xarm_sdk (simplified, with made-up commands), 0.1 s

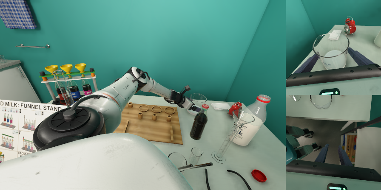R 377 -190 196, 12 17 -98, 81 -59 0, 42. L 695 548 44, 87 -4 -50, -5 -100 0, 126. Base. Head 68 32. Camera 104 83 538, 32 79 -53, 93 -38 0
right.set_servo_cartesian([376.6, -189.8, 196.3, -180.0, -11.7, 54.2])
right.set_gripper_position(280)
left.set_servo_cartesian([694.9, 547.6, 43.9, -180.0, -60.1, -2.8])
left.set_gripper_position(836)
base.move(0.0, 0.0, 0.0)
head.move(67.9, 31.9)

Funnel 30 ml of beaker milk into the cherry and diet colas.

right.set_servo_cartesian([376.6, -189.8, 196.3, -179.9, -11.7, 54.2])
left.set_servo_cartesian([694.7, 547.9, 44.4, -179.9, -60.1, -2.8])
base.move(-0.1, 0.0, 0.0)
